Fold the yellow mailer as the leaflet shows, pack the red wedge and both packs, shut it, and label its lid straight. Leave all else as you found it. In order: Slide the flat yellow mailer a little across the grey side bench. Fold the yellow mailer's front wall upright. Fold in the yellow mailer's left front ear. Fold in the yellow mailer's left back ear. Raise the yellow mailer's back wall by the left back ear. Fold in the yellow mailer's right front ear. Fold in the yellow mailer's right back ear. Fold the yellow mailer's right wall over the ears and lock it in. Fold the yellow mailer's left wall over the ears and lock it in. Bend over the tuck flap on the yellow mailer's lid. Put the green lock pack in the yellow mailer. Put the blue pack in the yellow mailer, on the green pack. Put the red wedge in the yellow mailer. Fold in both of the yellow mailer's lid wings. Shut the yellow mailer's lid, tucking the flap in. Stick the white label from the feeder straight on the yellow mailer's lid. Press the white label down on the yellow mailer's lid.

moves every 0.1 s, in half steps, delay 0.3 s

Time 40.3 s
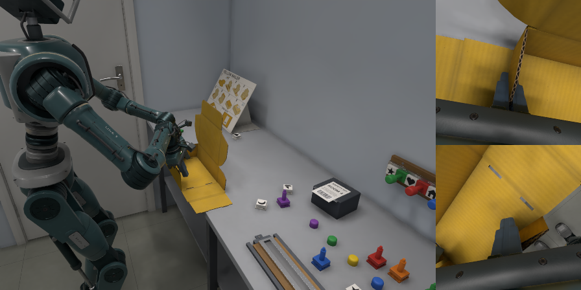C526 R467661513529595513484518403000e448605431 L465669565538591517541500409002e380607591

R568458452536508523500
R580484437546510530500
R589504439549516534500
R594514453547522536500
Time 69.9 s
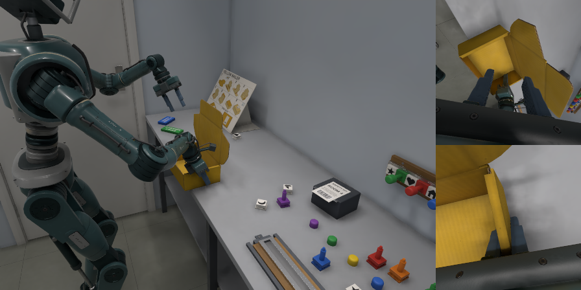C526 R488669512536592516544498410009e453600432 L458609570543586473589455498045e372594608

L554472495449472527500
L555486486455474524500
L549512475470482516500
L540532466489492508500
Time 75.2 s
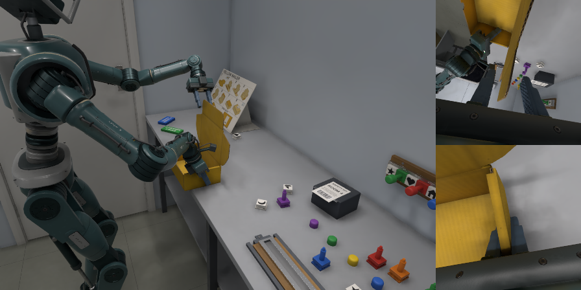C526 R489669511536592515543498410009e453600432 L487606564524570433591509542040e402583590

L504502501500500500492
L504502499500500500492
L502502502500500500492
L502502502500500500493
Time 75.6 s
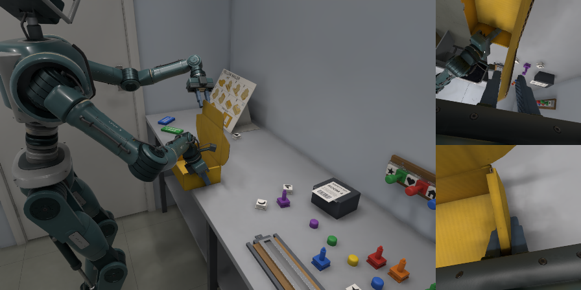C526 R489669511536592515543498410009e453600432 L487606564523571433590510542024e402583590

L502504502500500500495
hold
L502502500500500500497
L502502500
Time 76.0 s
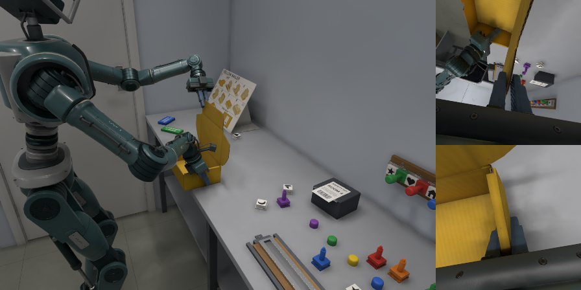C526 R489669511536592515543498410009e453600432 L487606564524571433590509542009e402583590

hold
hold
L498504498505500489500
L492504497511500474500
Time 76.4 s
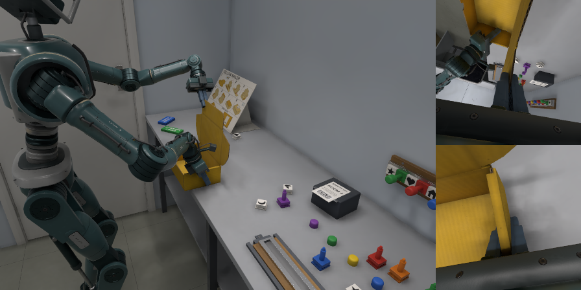C526 R489669511536592515543498410009e453600432 L487606564524571433590509542002e402584590

L487504494517500461500
L485506492522500453500
L483510492523500448500
L483512492523500448500
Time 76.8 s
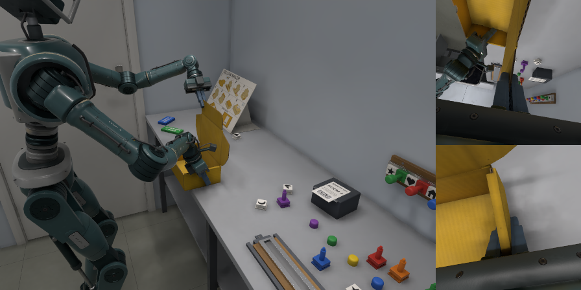C526 R489669511536592515543498410009e453600432 L485606564532571437591496542002e398587592

L485514492523500448500
L485516494523500450500
L485518494523500448500
L487520494521500449500
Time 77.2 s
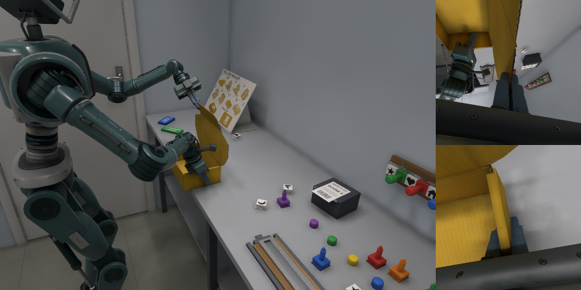C526 R489669512536592515543498410009e453600432 L481606562556564448583458538002e384599596

L489522495522500451500
L491522495522500451500
L494524497523500450500
L495524497522500451500
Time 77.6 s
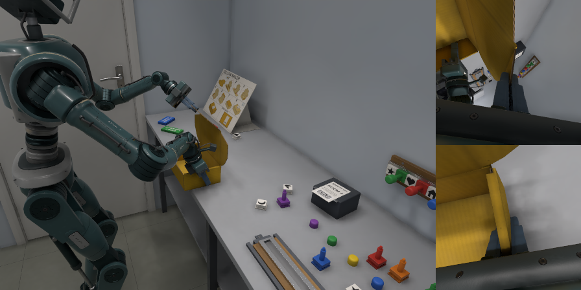C526 R489669512535592515543498410009e453600432 L477608560577547458561426528002e369609596

L498524498522500451500
L500524498522502453500
L504524497522502453500
L504524501522500455500
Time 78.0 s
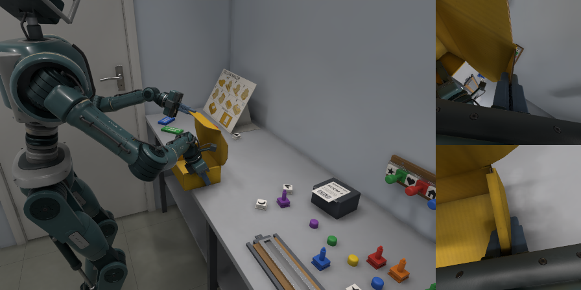C526 R489669512535592515543498410009e453600432 L475611559590523464529405514002e356615594

L505522503521498461500e527452547
L506518503516498470538
L504514501510500483500
L504510501
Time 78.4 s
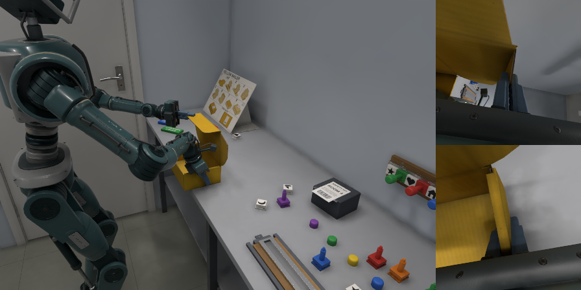C526 R489669512535592515543498410009e453600432 L475615559594496465495400499002e353609602

hold
hold
hold
hold
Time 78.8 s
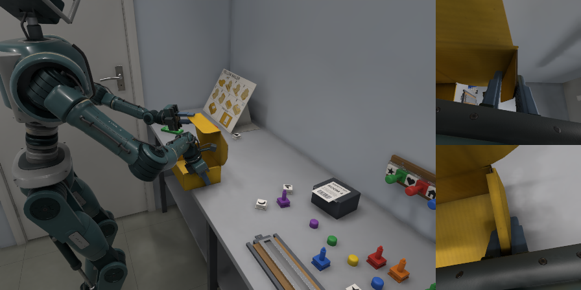C526 R489669512536592515543498410009e453600432 L475616559592487464484402493025e357605605

hold
L500504502
L489504506
L476506513
L460508520
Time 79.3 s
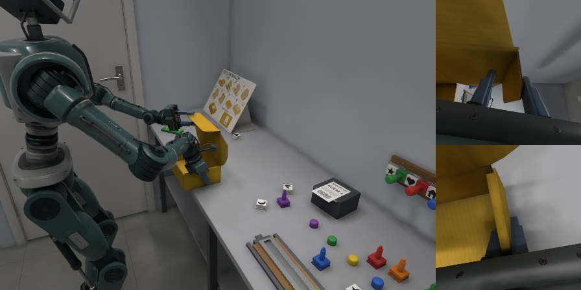C526 R489669512536592515543498410009e453600432 L475617559593488464484402493040e357606604

L453512523
L447516525
L445520528
L447530529
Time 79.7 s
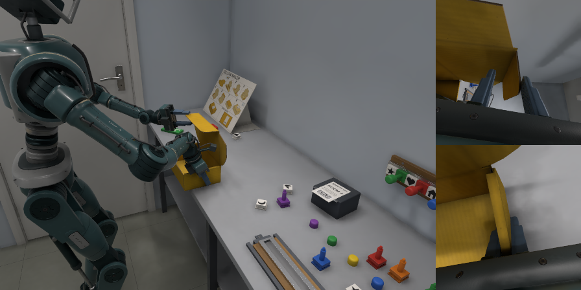C526 R489669512536592515543498410009e453600432 L468617561593488464484401493040e352605606

L454540531
L473532522500498500500
L491514507
hold
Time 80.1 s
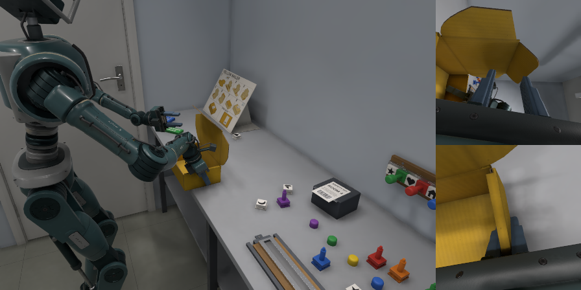C526 R489669512536592515543498410009e453600432 L457622566593488464484401493040e343600610

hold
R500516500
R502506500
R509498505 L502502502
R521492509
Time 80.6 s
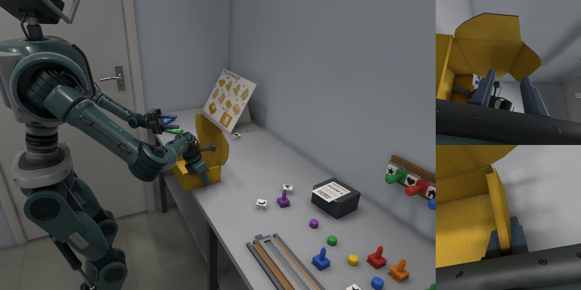C526 R489669512536592515543498410009e453600432 L454625568593488465484401493040e340600611

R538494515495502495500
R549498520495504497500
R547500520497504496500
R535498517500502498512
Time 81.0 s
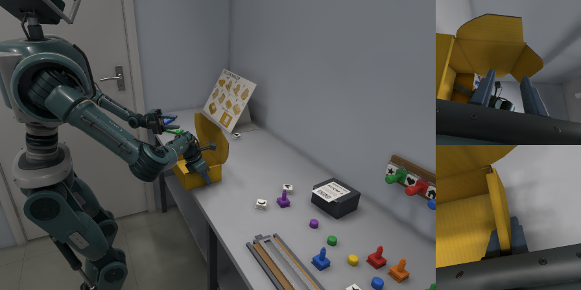C526 R490668513538591516544497410009e454599433 L455625568593488465484401493040e340600611

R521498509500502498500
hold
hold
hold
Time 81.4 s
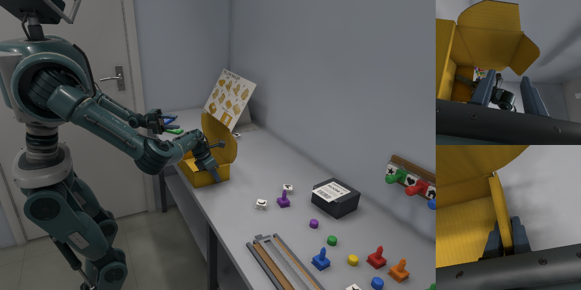C526 R499668516540591514542495410015e455598439 L455625568593488465485401493040e340600611

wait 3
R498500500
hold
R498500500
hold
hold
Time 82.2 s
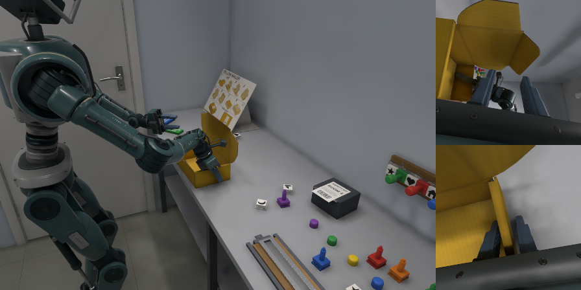C526 R500668517540591513542495409024e455598440 L455625568593488465484401493040e340600611

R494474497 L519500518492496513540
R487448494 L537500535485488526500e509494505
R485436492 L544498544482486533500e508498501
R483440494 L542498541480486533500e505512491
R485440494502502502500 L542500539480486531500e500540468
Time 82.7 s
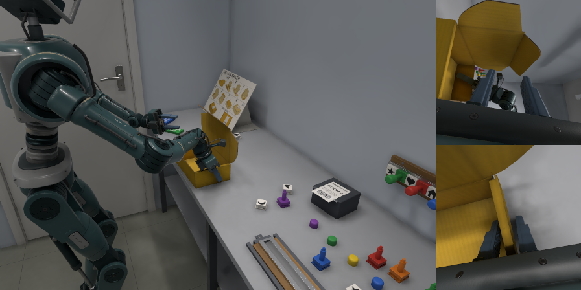C526 R499666517540591513542495409024e456598439 L456625570594490466488401495046e340600611

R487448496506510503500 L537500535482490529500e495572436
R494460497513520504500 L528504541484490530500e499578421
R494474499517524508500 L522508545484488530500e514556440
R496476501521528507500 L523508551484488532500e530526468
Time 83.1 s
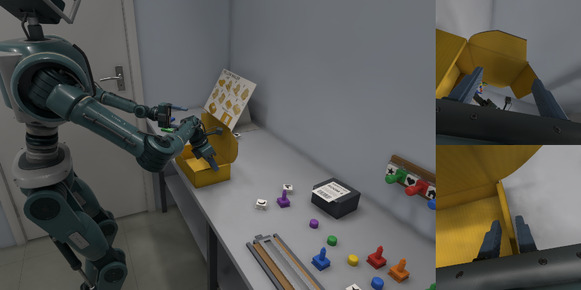C526 R496653515540591514541495409024e458594435 L465625578597508476510401508080e342602609

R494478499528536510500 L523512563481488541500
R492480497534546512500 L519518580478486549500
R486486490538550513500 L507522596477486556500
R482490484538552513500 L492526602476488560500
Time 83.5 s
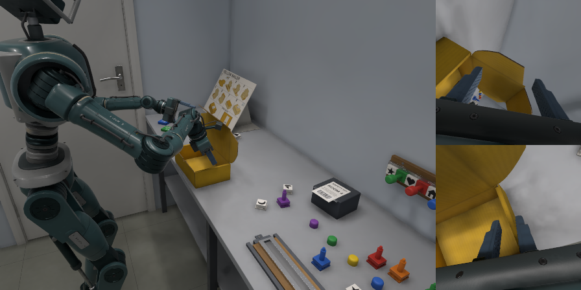C526 R495646515539590518526508404024e457593431 L471626587594527481531407521080e345614597

R475494477538552515500 L476530608476490560500
R472494476538552515500 L464534606478490558500
R470494472538552513500 L450534606480486557500
R468496470538552513500 L437532599479478555500
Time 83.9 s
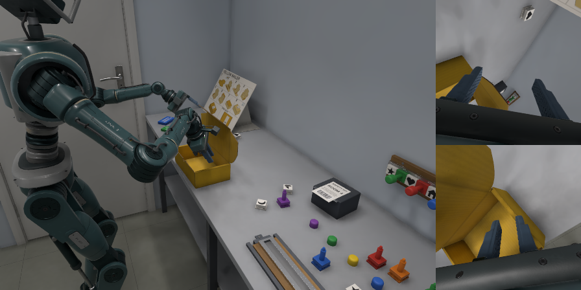C526 R492642513539588527489534406024e453597425 L473630607579558483560430539080e356606604

R465498466538550513500 L421532589483468551500
R465498464538552515500 L406534581488460548500
R465498464538552515500 L395532571492454544500
R465498464538552513500 L393530559495452537500
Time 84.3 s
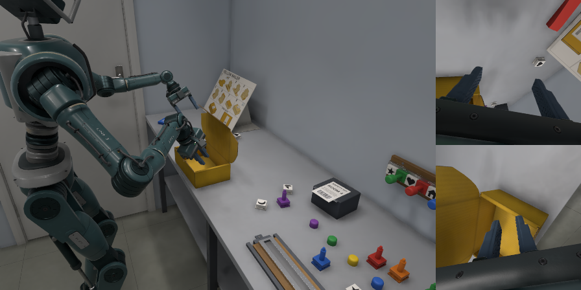C526 R486641507542583536453554430024e445601415 L463637629553582478576466556080e366595610

R464500460538552513500 L404526548496456531500
R465500462538552515500 L426518534497466525500
R464500460538552515500 L460510520500480514500
R464500460538552515500 L487504506
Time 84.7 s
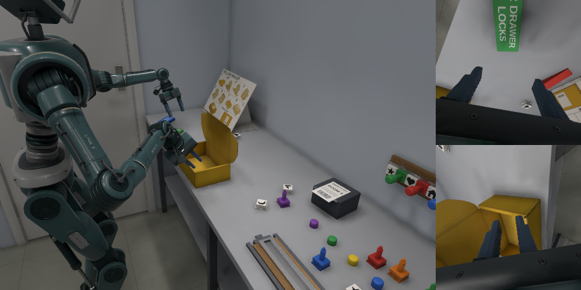C526 R479640499548577541428562469024e434604404 L442644644531594485560493580080e361591614

R464500460538552513500
R467500462538552513500 L500500500
R469498466532544512500
R476500473525534509500
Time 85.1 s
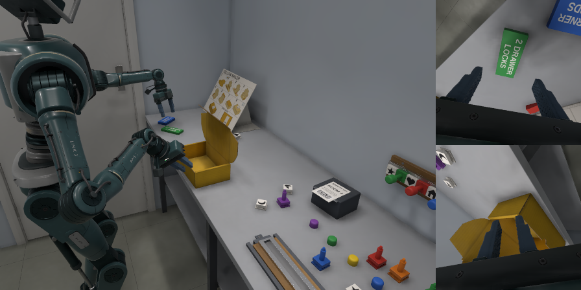C526 R471640491556571542418556515024e419607396 L432646648523597488546500589080e356591615

R488500486515518504500
R495500497504506501500
R500500500
hold
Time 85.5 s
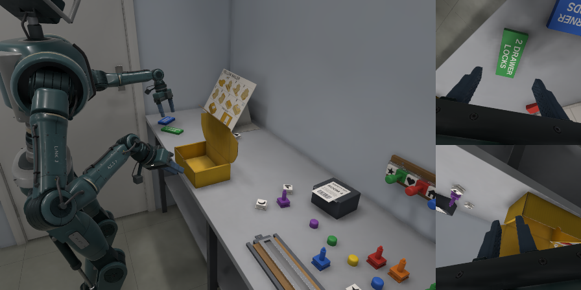C526 R465639484564567539425541552024e403609393 L432646648523597488546500589080e356591615

R500500500500500500500
hold
L500498500
L498498498
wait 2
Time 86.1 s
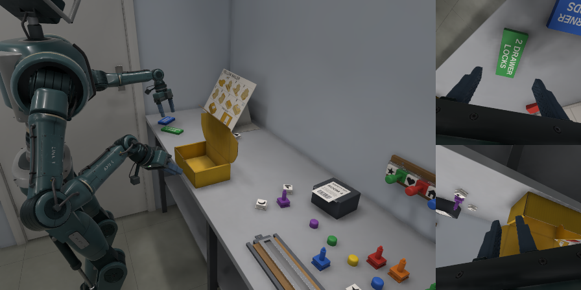C526 R464639483564566538427540555024e401609393 L432646648523597488546500589080e356591615

hold
L504524499500500500497
L508552499
L510570497
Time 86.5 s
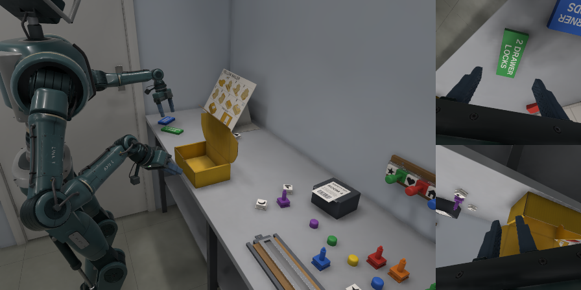C526 R464639483564566538427540555024e401609393 L432646648523597488546500589080e355591615

L512572498
L512566496
L511558494
L509546495
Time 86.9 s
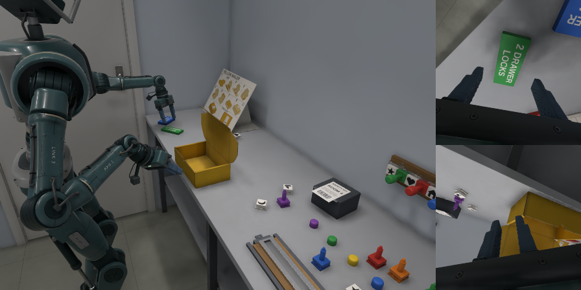C526 R464639483564566538427540555024e401609393 L433657648523597488546500589077e359594613

L507532495
L506518497
L502506500
hold
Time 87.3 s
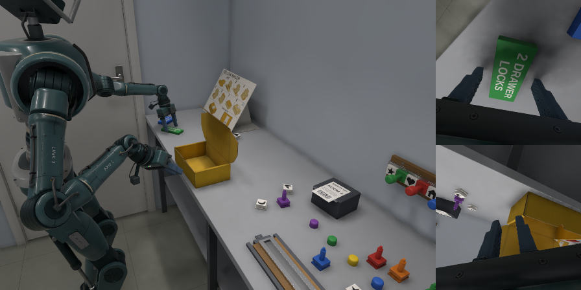C526 R464639483564566538427540555024e401609393 L435668647523597488546500589077e365596609

L500500500500498500497
L500500500
L500500500500500500497
L500498500500502500497
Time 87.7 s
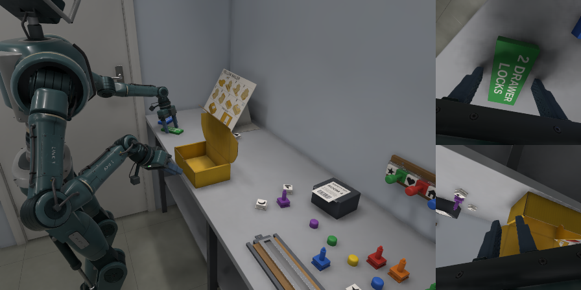C526 R464639483564566538427540555024e401609393 L436669647523597488546500589077e366597608

L500500500500500500497
L500500500500500500497
L500500500500500500497
L500500500500500500497
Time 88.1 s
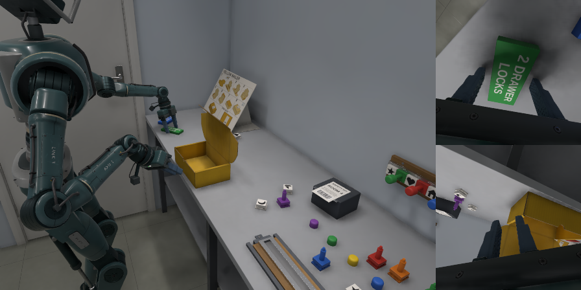C526 R464639483564566538427540555024e401609393 L436669647523597488546500589070e366597608

L500500500500500500497
L500500500500500500497
L500500500500500500497
L500500500500500500497
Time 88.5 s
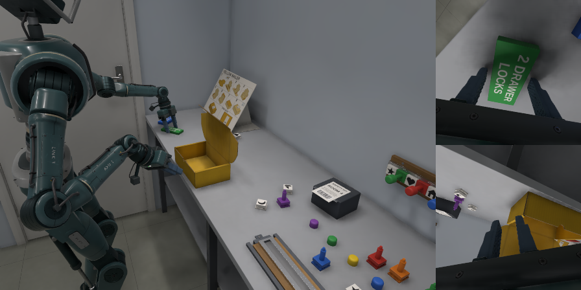C526 R464639483564566538427540555024e401609393 L436669647523597488546500589064e366597608

L500500500500500500497
L500500500500500500497
L500500500500500500497
L500500500500500500497
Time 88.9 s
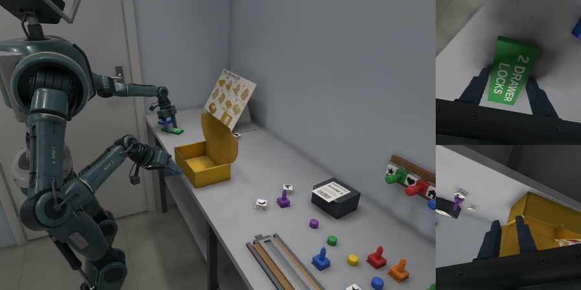C526 R464639483564566538427540555024e401609393 L436669647523597488546500589058e366597608

L500500500500500500497
L500500500500500500497
L500500500500500500497
L500500500500500500497
